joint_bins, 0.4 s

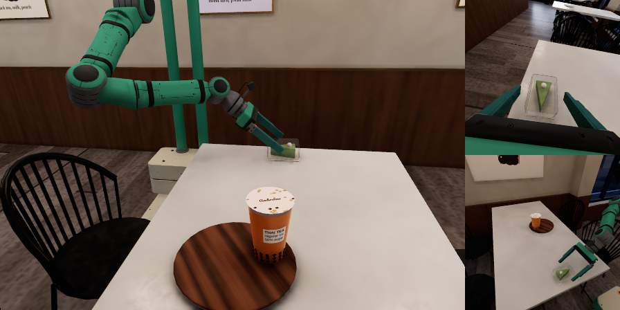R joints 4 64 -114 122 -159 45 47, 246 549 804, -4 76 -65, 100 5 0, 114. Camera 1274 594 1249, -88 -18 -43, -18 98 -3

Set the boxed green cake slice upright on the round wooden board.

115 119 130 107 124 121 127 227
